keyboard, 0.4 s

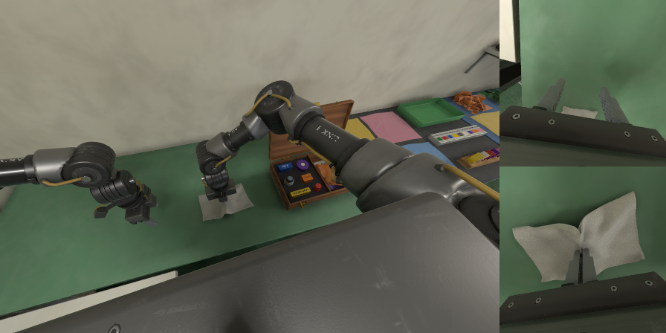R -110 673 289, 1 100 1, 96 -1 28, 3. L -345 589 197, 0 100 -1, -28 1 96, 62. Base. Camera 710, 0 83 56, 100 0 0

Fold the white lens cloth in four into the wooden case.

R> d2 r57
